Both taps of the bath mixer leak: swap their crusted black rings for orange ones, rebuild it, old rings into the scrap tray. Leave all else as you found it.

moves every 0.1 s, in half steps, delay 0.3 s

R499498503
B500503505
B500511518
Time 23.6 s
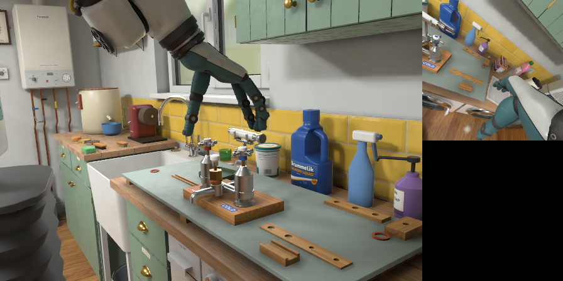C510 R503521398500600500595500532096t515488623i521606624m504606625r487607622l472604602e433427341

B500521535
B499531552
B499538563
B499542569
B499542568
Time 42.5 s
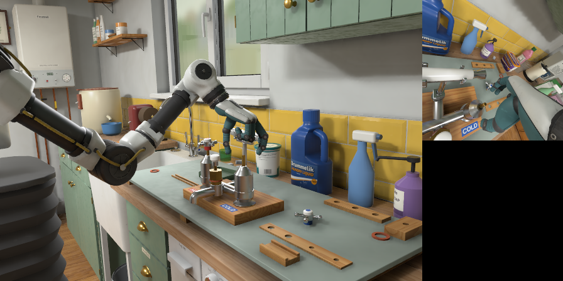C510 R518548483501600500598499479066t515506624i523587625m506587625r490540566l478539560e437547456

hold
R498508501
R500524500503500501500
R500550500
R500566500
R496574501
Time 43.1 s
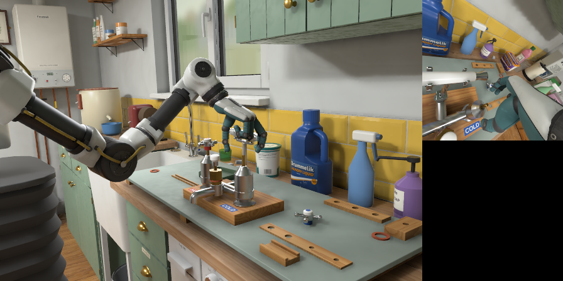C510 R518548484500600500597499477066t515506624i523587625m506587625r490540566l478539560e437546458

R496568501
R496550501
R496532501
hold
R497504499
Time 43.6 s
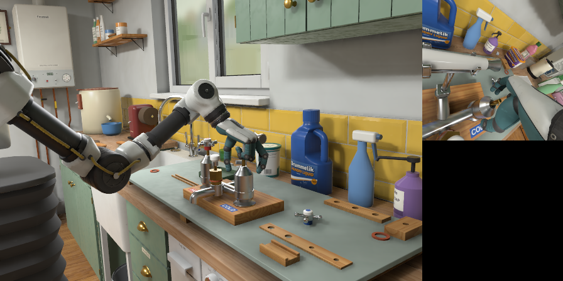C510 R519563484500600501597501477066t515506624i523587625m506587625r490540566l478539560e433552454

hold
hold
R496496501
Rt500506500i500494500m500495500
hold
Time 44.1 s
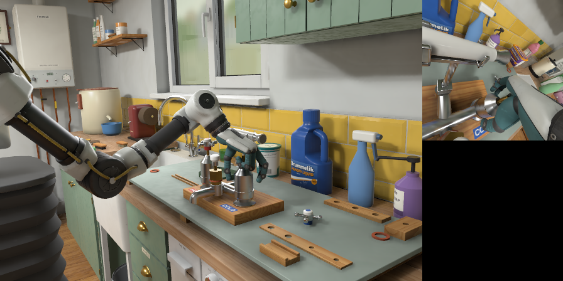C510 R519568484500600501597500477066t515506624i523587625m506587625r490540566l478539560e432553453

Ri500494500m500495500
Rt500504500i500495500m500495500
Rt500504500i500495500m500495500
Rt500504500i500495500m500495500
Rt500504500i500496500m500495500
Rt500499500i500496500m500495500
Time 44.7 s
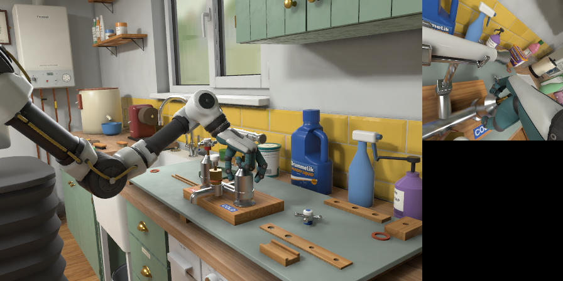C510 R519568484500600501597500477054t515512624i523580625m506581625r490540566l478539560e432553453

Rt500501500i501500500m501500500
Rt501508499i500498500m500498499r500500499l501500499
Rt501516498i500496500m500496499r500500497l501500497
Rt501518497i499492499m499493498
R498490501r500500497l501500497
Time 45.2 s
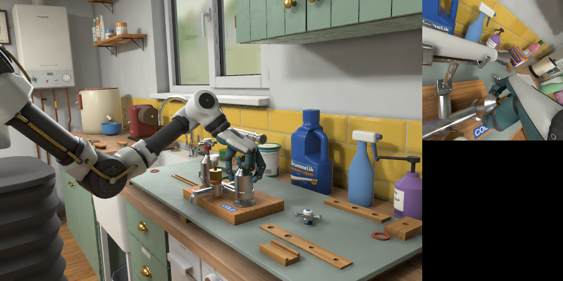C510 R519568484500600501597500477048t515513624i524576625m507576625r490540566l478539560e432553453

R498480501t501517497i499489498m500490498r500500497l501501497
R498462501r500500497
R496442499r500500497l500500498
R496424499r500500497l500500498
R496416499
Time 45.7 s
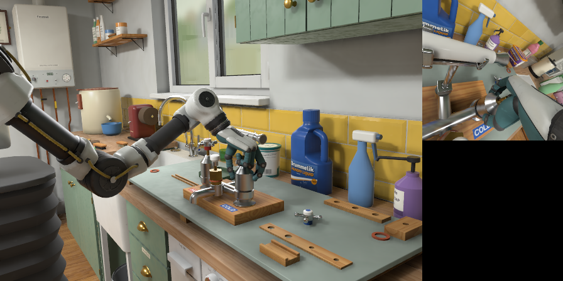C510 R519566484500600501597500477044t515517624i524575625m506576625r490540562l479539555e432553453

R496416501i499491498r500501497l500501498
R496418501
R494430489500502500500
R491454467500506500500
R485490440500512500500t501518497i499491499r499501499l500501499
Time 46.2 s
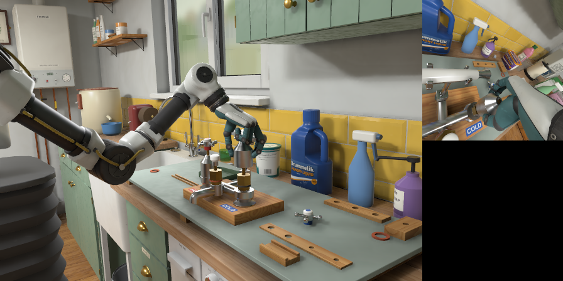C510 R519549484500600501597500477044t515516624i524575625m507576625r490540558l479540552e437547457

R482526418500514500500
R477552404498516501500
R476560401498518501500r500502499
R478568413498518501500
R482580432500518500500
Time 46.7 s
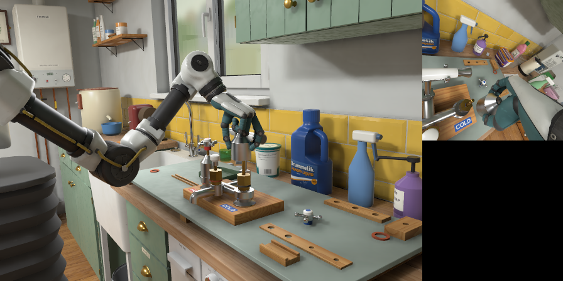C510 R516546473500600501596500470044t515516624i524575625m507576625r490542556l478541551e439547454

R488592458500516500500
R493592479499514498500
R496586495497512499500
R496576501
R496566501
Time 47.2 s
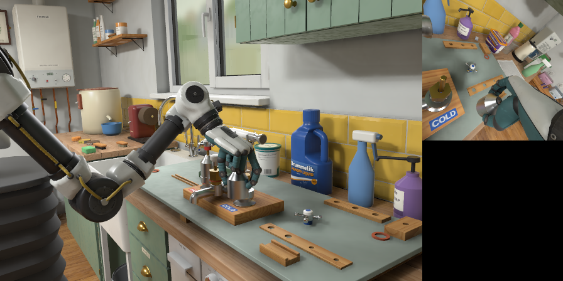C510 R512565456500600501590501457044t515516624i524575625m507576625r490543556l478541551e433561437

R496554501
R498542501
R498528501
R498514501
hold
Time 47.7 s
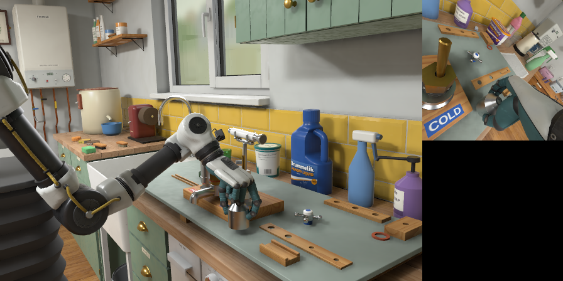C510 R512582455500600500588500453044t515516624i524575625m507576625r490543556l478541551e426566432

R496496501
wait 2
Rt501513498i499493499m499493498
Rt500504500i500498500m500498500
Rt500499500i500501500m500501500
Rt500497500i500503500m500503500
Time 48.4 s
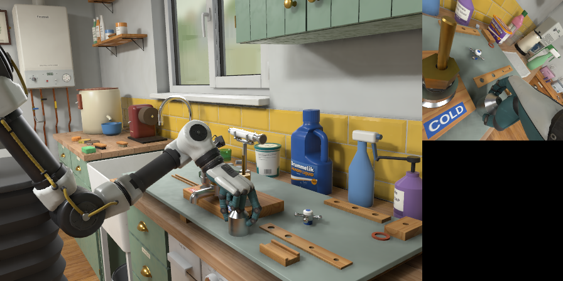C510 R512585455500600500588500453044t515516624i524575625m507576625r490543556l478541551e425567431

Rt500496500i500505500m500505500
Rt500495500i500506500m500506500r500498504l500500503
R498486501t500498500m500504500r500499504l500499503
R498474501m500501500r500498507l501498506
R498452501502500499500r500499504l500499504
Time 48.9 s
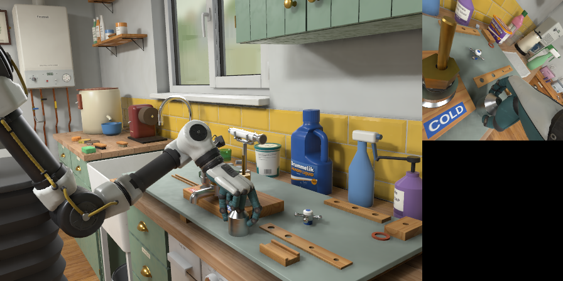C510 R512585455500600500588500453050t515513624i524578626m506579625r490543556l478541551e425567431

R498434501r500500503l500500503
R499420509500496500500r500500502l500500502
R501416523500490500500r500499503
R507420553500484500500
R512426576500480500500l501500501
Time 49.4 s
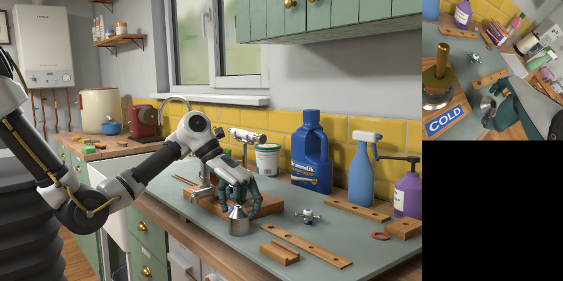C510 R512578455500600501588500453056t515511624i524582626m506582625r490541563l478540557e427566433

R515428592498478501500
R516430594500478500500
R513436586500480500500
R511444572500482500500
R506458551500488500500
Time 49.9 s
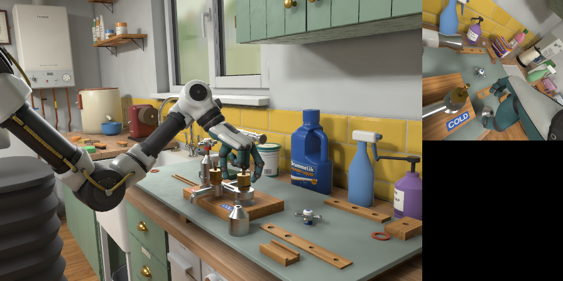C510 R515560468500600500594500465056t515511624i524582626m506582625r490540566l479540559e433557446

R502472531502492499500
R499486515
hold
hold
hold
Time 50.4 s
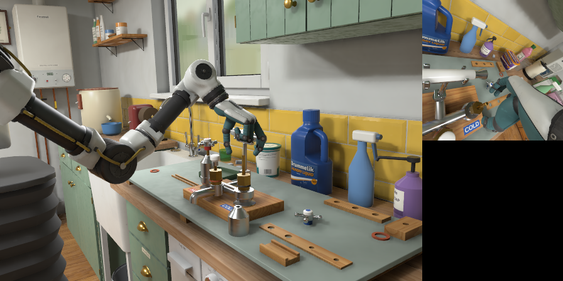C510 R518549484500600500597500477056t515511624i524582626m506582625r490540566l479540559e437546457

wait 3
R498506501t500505500i500495500m500495500
R498518501
R497542499t500502500i500499500m500499500
R496558499497502499500t501506499i499497499m500497499r500500499
R496562499497512499500t500499500i500499500m500499500r500500501
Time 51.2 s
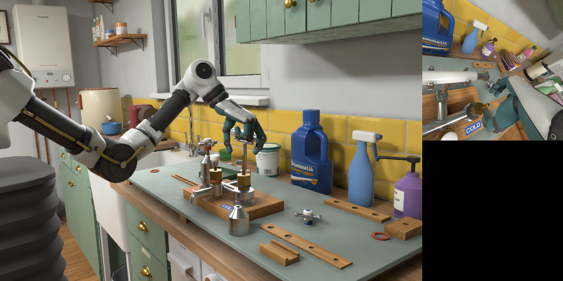C510 R518549484500600501598501478052t515513624i524580626m506580626r490540566l479540559e437546458

R496550501499522498500t500505500i500496500m500496500r500500499
R498536501499530498500t500499500i500500501m500501500r500500501
R496528501500532500500m500501500
R498520501500530500500t500498500i500501500
R497514499500524500500
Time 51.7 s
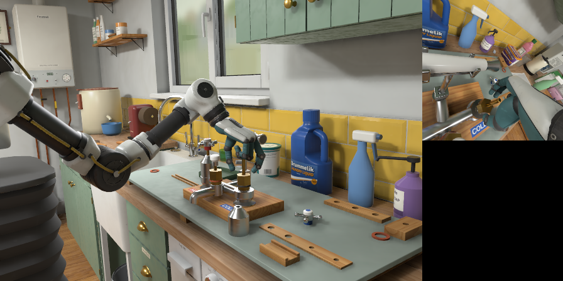C510 R518562484500600500595500469043t515518624i524576625m506576625r490540566l479540559e434550456

R497508499500516500500
R496502501500510500500
R496498501
hold
hold
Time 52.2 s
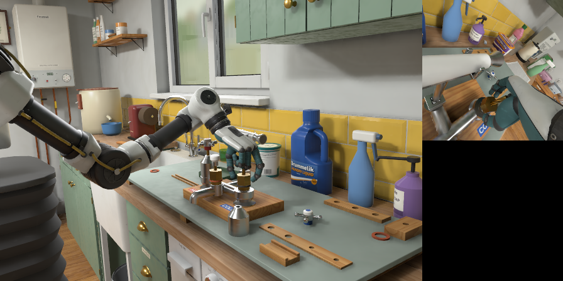C510 R518567484500600500587500451046t515516624i524577626m506577625r490540566l479540559e434549457

R498498501500540500500
R498498501500580500500
R498496501500604500500
R496496501499600498500
R497494499499570498500
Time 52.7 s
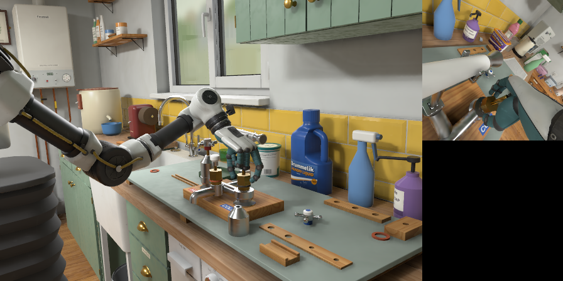C510 R518567484500600500578500438046t515516624i524577626m506577625r490540566l479540559e434548458

R495494497500534500500
R497496497500508500500
hold
hold
R496496501
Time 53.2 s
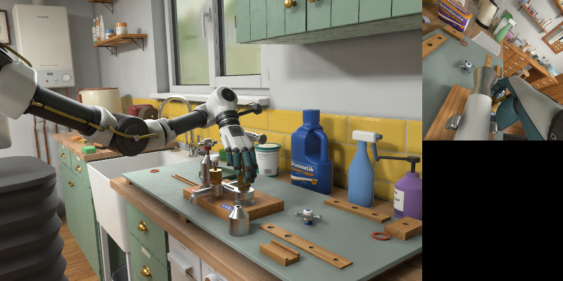C510 R518567484500600500532500405046t515516624i524577626m506577625r490540566l479540559e444532464

Rt500511500i500489500m500489500
Rt500504500i500498500m500498500r500500499
Rt501513498i499493498m500494498r500501498l500500499
Rt500503500i500495499m500499499r500501500l500499501
Rt500498500i500495500m500501500
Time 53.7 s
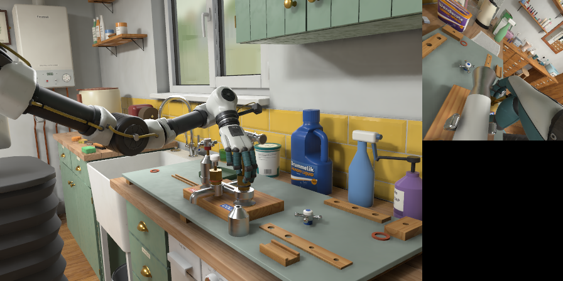C510 R518567484500600499532499405036t515521624i524572626m506572626r490540566l479540559e444532464

Rt500502500i500501500m500499500r500500501l500500501
Rt501515497i499496499m500493499r500500498l500501498
Rt502522494i499492497m500490497r500500497l501500497
R498496501500482500500t501517496i499493499m500493498l501500497
R498498501500446500500t502518495i499492498m500491497r500500497l501500497
R498496501502412499500t502520494i499491498m500490497r500500497
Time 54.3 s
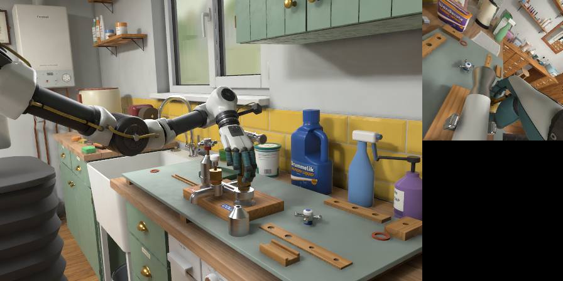C510 R518567484500600499532499405031t515524624i524569625m506571625r490541566l479539559e444532464

R497498499502390499500t502523493i499489497m500489496r500500497l500500498
R498498501500378500500t503526492i499488497m499488496r500500497l500500498
R498498501499374498500t503527491m499487496l500500498
R498498501499372498500t503529490i498485496m500485496r500501497l500501498
R500498500499374498500l500501498
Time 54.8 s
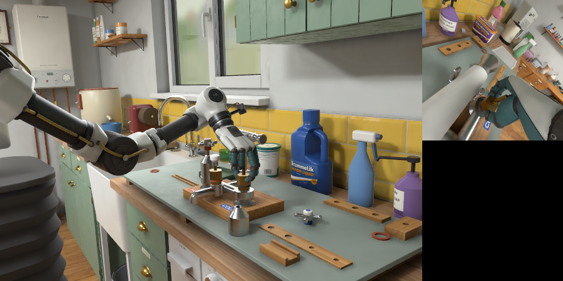C510 R518567484500600500572501430029t515525624i524568625m506570625r490540561l479539555e437544460

R500498500500374500500
R498498501500374500500t503530489m500487495r499501499l500501499
R499498503500376500500
R499498503500376500500
R499498503501378502500t502530489i498486496r500501499l500501499
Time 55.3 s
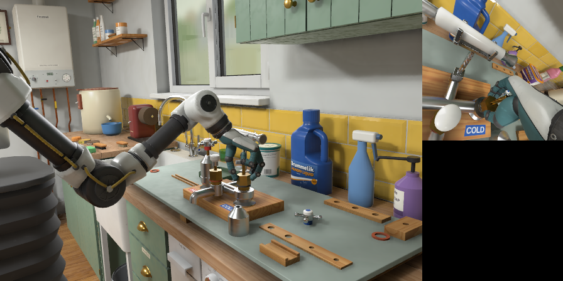C510 R518567484500600500596500527028t515525624i524567625m506568625r491541557l479540552e434557445

R498498501503416501500
R496498501503460501500
hold
hold
R497498503498502501500t501524492i499489497m500490496
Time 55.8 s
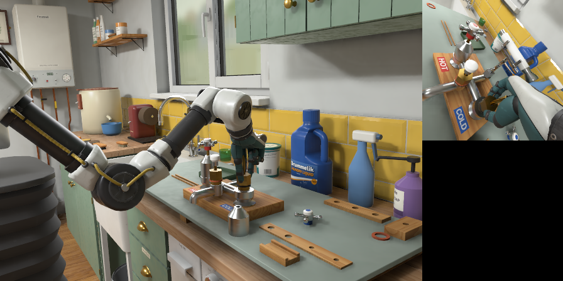C510 R518567484500600500534500594028t516525624i524567625m506568625r490542556l478542551e448553429

R498498501498504501500t500509498i499496499m500496499
R498498501499506503500t500499500i500501500m500501500
R498498501501514502500t500497500i500503500m500503500
R498498501501550502500t500496500i500505500m500505500
R496498501500592500500t500494500i500507500m500507500r500498503l500499501
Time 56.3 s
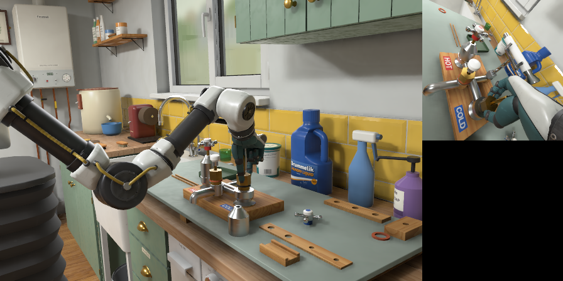C510 R518567484501600500531499595029t515525624i524567625m506569625r490543556l478542551e449553428

R494496502498618501500i500505500m500504500r500498506l501498505
R494496502498626501500r500498506l500498504
R496496501497628499500t500500501r500500503l501498506
R498498501497626499500t500501500r500500502
R497496499497626499500r500500502l501499504
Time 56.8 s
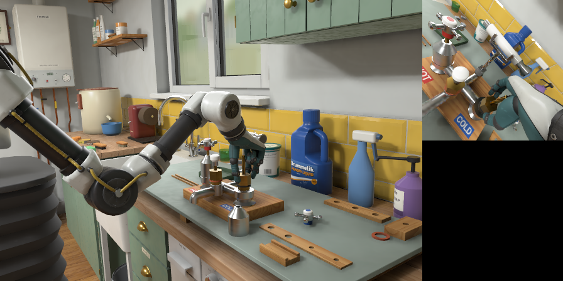C510 R518567484500600501572500569043t515518624i524575625m506576625r490541559l478541552e440557435

R497496499497626499500r500500502
R496496501497626499500r500500502
R496496501497624499500r500500502
R498494501497616499500
R498494501500608500500
